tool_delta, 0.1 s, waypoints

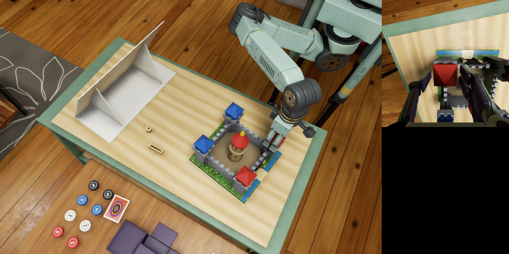R 279 832 412, 0 100 0, -66 0 -76, 63. Base. Camera 985, 0 88 48, 100 0 0

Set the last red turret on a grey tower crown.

R501498462500500499500 B500500500
